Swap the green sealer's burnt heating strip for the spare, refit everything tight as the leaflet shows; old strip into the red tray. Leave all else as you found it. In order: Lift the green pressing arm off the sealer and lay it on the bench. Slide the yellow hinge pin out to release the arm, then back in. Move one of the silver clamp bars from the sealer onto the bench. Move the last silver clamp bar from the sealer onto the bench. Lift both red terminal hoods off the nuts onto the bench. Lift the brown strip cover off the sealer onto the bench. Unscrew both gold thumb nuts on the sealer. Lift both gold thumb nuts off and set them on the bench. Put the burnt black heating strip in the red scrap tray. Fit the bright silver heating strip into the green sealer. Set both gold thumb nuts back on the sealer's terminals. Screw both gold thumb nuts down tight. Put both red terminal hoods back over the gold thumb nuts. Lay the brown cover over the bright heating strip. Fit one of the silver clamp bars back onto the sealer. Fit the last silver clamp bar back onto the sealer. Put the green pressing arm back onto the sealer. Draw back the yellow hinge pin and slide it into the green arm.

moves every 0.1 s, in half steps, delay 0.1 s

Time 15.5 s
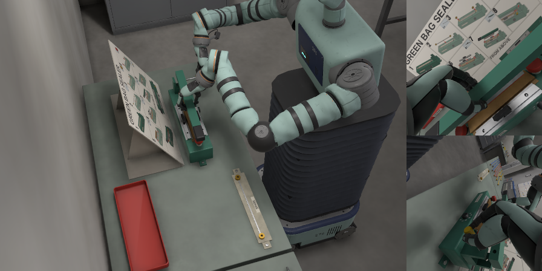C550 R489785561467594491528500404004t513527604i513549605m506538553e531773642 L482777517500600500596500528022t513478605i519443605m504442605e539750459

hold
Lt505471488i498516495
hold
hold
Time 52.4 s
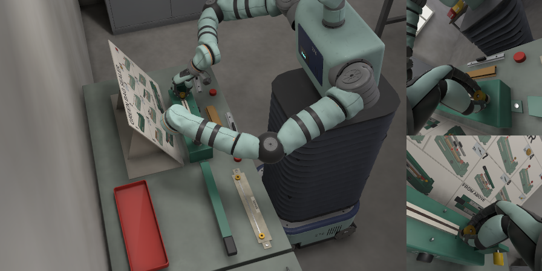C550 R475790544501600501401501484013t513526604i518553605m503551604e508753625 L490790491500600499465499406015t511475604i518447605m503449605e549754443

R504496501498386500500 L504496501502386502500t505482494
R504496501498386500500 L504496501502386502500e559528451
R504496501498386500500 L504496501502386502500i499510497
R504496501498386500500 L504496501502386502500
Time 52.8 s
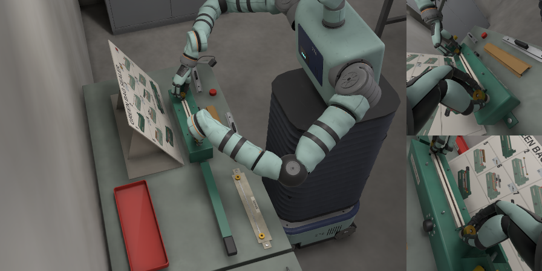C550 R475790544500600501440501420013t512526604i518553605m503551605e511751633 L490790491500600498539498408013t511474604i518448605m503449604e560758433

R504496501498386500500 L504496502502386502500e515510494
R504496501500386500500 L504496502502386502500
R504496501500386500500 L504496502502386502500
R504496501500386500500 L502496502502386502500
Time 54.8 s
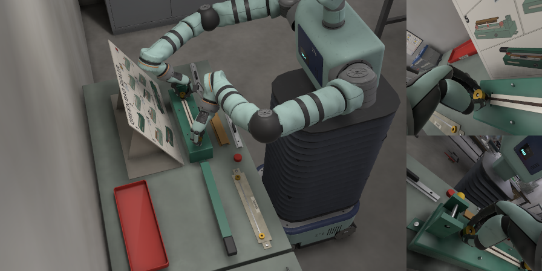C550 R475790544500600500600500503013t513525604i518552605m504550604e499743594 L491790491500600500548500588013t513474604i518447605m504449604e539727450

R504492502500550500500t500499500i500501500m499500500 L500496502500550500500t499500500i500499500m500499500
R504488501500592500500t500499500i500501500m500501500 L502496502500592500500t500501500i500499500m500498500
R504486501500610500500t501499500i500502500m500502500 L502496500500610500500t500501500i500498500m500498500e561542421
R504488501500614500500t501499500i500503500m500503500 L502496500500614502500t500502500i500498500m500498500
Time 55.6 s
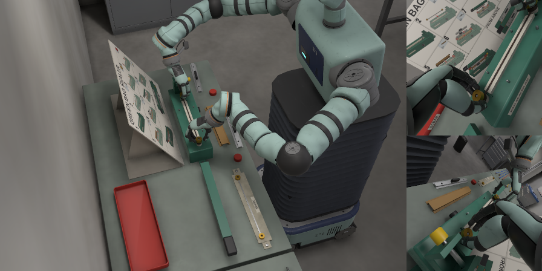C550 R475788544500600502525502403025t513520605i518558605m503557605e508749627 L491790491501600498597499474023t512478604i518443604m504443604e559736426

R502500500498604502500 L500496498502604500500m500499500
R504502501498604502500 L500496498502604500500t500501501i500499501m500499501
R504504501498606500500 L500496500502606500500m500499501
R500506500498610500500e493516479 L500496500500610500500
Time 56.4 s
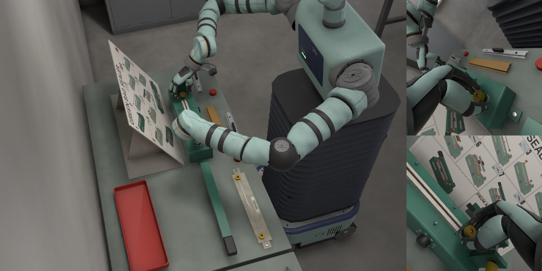C550 R475790544501600499401501483026t513520605i518559605m503558605e505750621 L490790490500600500465500406026t512480605i518442605m504441605e544741444

R500494500502584502500 L504496501498584500500
R502494498502538502500 L502496500498538502500
R504496499
hold
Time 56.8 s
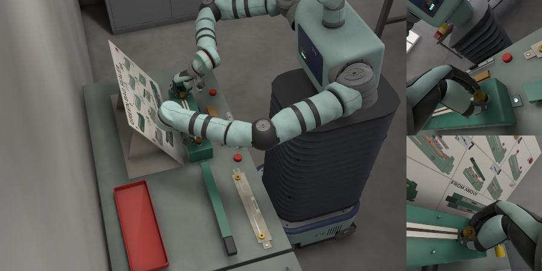C550 R474790544500600499405500532026t513520605i518559605m503558605e502747612 L490790491499600501425500434026t512480605i518442605m504441605e539740453

R504496501502500500500
hold
R502498502t500505500i500497500m500497500 Lt501496500i500504500m500503500
Rt500507500i500495500m500495500 L504498501498498498500t501494500i500505500m500505500
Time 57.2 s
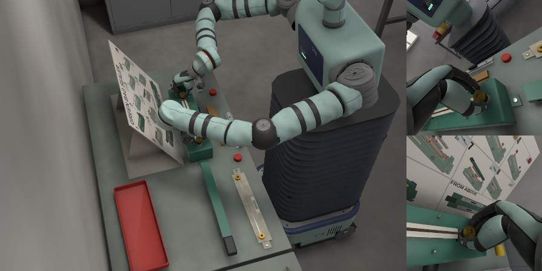C550 R475790544500600500405500532026t513520605i518559605m503558605e502747611 L490790491499600500425500434026t512480605i518442605m504441605e539739453

R502498500500498500500i500495500 Li500505500
Rt500501500i500495500m500495500 L504498501t500495500i500506500m500505500
Ri500495500m500495500 L504498501500498500500t500500499i500501500m500505500
R502498502500498500500i500499500m500495500 Lm500505500
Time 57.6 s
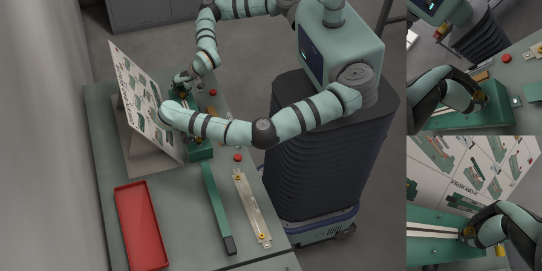C550 R474790544500600500405500531017t513524605i518554606m503553605e502747612 L491790491500600499426500433017t513476605i518447606m504447605e539739454

R504498501500486500500t500506498i500498499m500500499 L502498500500488500500t500497499i500503499m499500500
R504498501500446500500t500511497i499496498m500500499 L502498500498446502500t501492499i499506499m500500499
R504498501500408498500t501514496i499493497m500498498 L504496499498406502500t501489498i499508498m500501499
R504496501500390500500i499492498 L504496499500388502500m500503499e560506411
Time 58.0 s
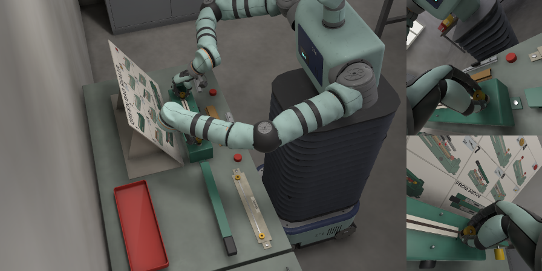C550 R475790544501600500401500513016t513524604i518553605m503552605e504750616 L490790491500600498439499420016t512476604i518447606m503448605e541740449

R504496501498384502500t500511497 L502496500502386502500t503489498i500508498m500503499
R502496502498384500500 L502496500502386502500t503489497i500509497m500504498
R502496502498386500500i500491497m501496499 L502498500502386502500t503488497
R502496500498392500500t499510497 L502498498502390502500
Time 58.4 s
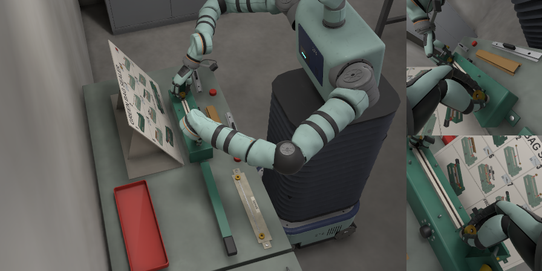C550 R475790544501600502433502426015t514526604i517554606m503553605e511749633 L490790491501600498531497405014t511475605i518448606m503449605e557738428

R502496500498396500500 L504496501502396502500
R500496500498396500500 L504496501502398502500t503489497
R500496500498396500500 L504498501500396502500
R502496500500392500500 L502496502500392502500
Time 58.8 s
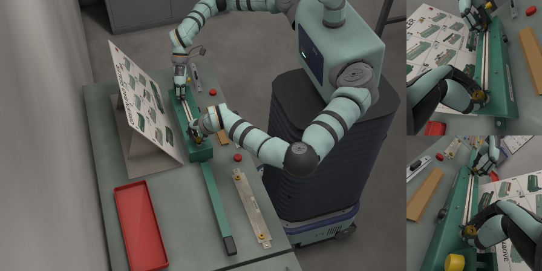C550 R475790545500600501496501400015t513526604i518553605m504553605e509749631 L490790491501600499585498447014t511474605i519447606m503448605e559732425

R504496501500388500500 L502496502500388502500
R504496501500388500500 L502496500500386502500
R502496500500386500500 L502496500498386502500
R502496500502386500500 L502496500496386501500e432470586
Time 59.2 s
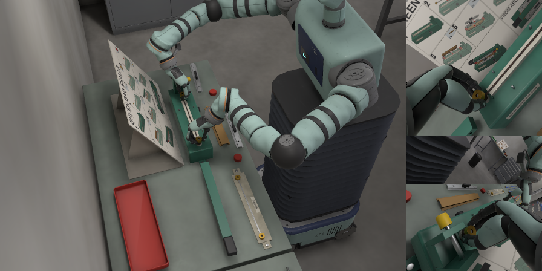C550 R475790545500600499579499439015t512525604i518553605m504553605e501747608 L490790491502600501593498538014t512474604i519447606m503448605e548731437

R504494499502388502500 L502496500496386501500t504489497i499510497m501503499
R502494498502422502500 L502494500496420501500
R502496500502466502500 L502494500498466502500
R504494501t501511497i500493498
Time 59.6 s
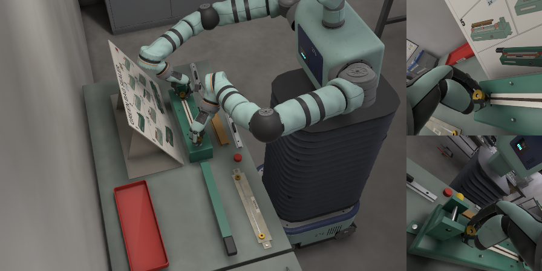C550 R474790545501600499600499501015t513525604i518553605m504552605e499742595 L490790491501600500549500587014t512475605i519448606m504449605e539725451

Rt501508498i500495499m500498499
hold
hold
hold
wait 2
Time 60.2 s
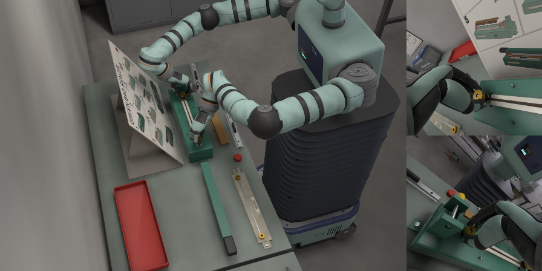C550 R474790545500600500600500503015t513525604i518553605m504552605e499742595 L490790491500600500548500588014t512475605i519448606m504449605e539724451

R506496503t500506499i499496499m500498499 Lt503492498i499506498m500502499
R506494501500510500500t500501500i500499500m500499500 L502496500500508500500t501498500i500501500m500501500
R504490501500550500500t500499500i500501500m500501500 L502498500500550500500t500501500i500499500m500499500
R504488499500592500500i500502500m500502500 L502498502500592500500t500501500i500499500m500498500
R504488499500610500500t500499500i500503500m500503500 L504496501500610500500t500502500i500498500m500497500
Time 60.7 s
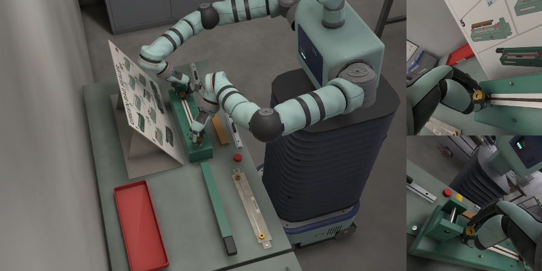C550 R475789545500600500597500476018t513523605i518553606m504553605e500745603 L490790491501600499569500572017t513477605i519446606m504448605e544730442

R504490501500614500500t500498500i500504500m500503500 L504496501500614500500t500502500i500498500m500497500
R504492501498614500500t500496500i500504500m500504500 L504498501502614500500t500505500i500494500m500495500e563516434
R502496500498614500500 L504498501502614498500t500503499i500496499m500496500
R500498500498610500500t500499500i500502500 L504498499502610500500i499497499
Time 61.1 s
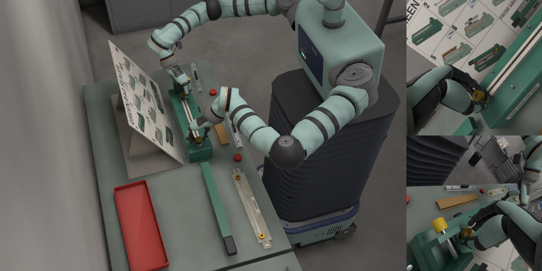C550 R475788544500600501545501411024t513520605i518558606m504557605e506748624 L491790491501600498600499495024t512480605i519442606m504443605e557733428

R502498500498606502500m500501500 L502498498502606500500
R502500500498604502500e519492543 L500496498502604498500i499500500
R502502500498604500500 L498496500502604498500t500499500
R502506500500606500500 L500496500502606498500
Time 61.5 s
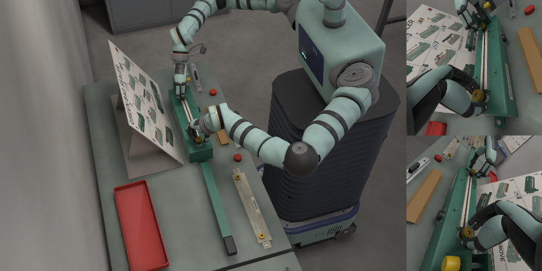C550 R475788544500600501476501403026t513520605i518559606m504558605e510746633 L491790490501600497572498431027t512481604i518441605m504442605e559733426

R502506500500610500500 L502496500502610498500
R500502500498614502500 L502498500502614498500
R500498500500614502500 L502496502502614498500
R500498500502616502500 L502496502500614498500
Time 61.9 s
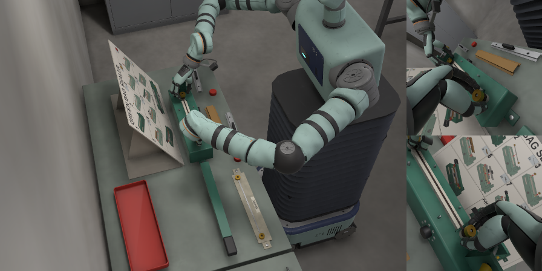C550 R475790544501600500407501462026t513520605i518559606m504558605e506747626 L490790490501600499486499401026t513480604i517441605m504442605e548740439

R500498500502614502500 L502498500498614500500
R500494500502584502500 L502496500498584500500
R502492500502538502500 L504494501498538500500
R504494501502508500500
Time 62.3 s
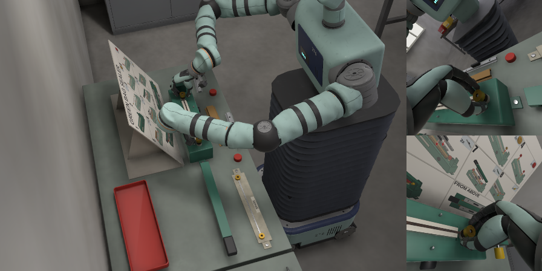C550 R474790544500600499405500531026t513520605i518559606m504558605e502745612 L490790491501600500426501433026t513480604i517441605m504442605e539739454

L504496501
hold
hold
hold
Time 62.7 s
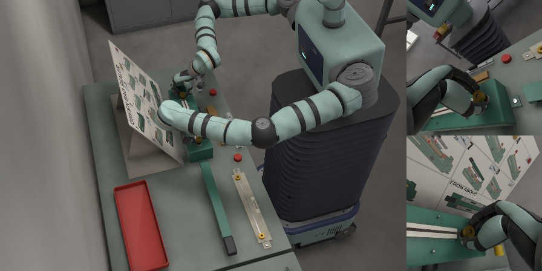C550 R475790544500600500405500532026t513520605i518559606m504559605e501744612 L490790490501600500425500434026t513480604i517441605m504442605e539739454

R502498500
R502500500m499500500
hold
hold
Rt500502500i500499500 Lt500501500
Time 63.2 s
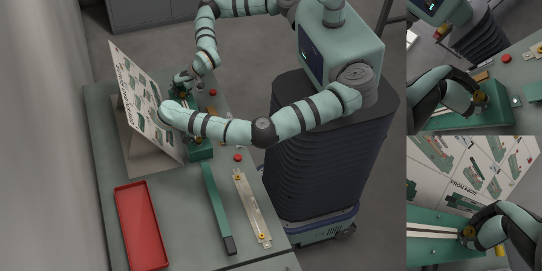C550 R474790544500600500405500531026t513520605i518559606m503559605e501745612 L490790490501600499425500434026t513480604i517441605m504442605e539739454

Rt500507500i500494500m500495500 L504498501500500502500t500496500i500505500m500505500
R504496499 L504498501502500502500
Rt500506500i500494500m500495500 Li500505500
R502496500500498500500t500501500i499494500m500495500 L504496501500498500500t500497500i500505500m500505500
Rt500502499i499498499m500499499 Lt500497500i501500500m500505500
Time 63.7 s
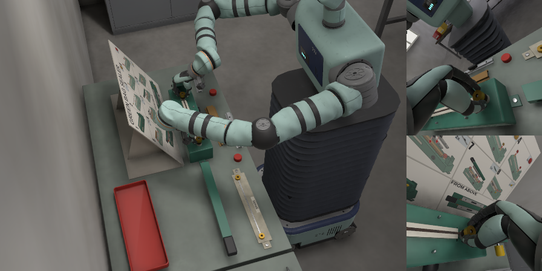C550 R475790544500600500405500531017t513525605i518554606m503554605e501745611 L490790490500600500425500434018t513476604i517445605m504446605e539739453

R502498500500492500500t501507498i499496498m500499499 L504498501500490500500t500501500i500501500m500501500
R504498501498452498500t501512497i500494498m500498499 L504498501500450500500t500497499i500504499m500500499e523520463
R506496501498408498500t501514496i500492498 L504496501500408500500t501493498i499507498m500500499
R504496502500390502500m500497499 L504496499500390502500t501491498m500501499
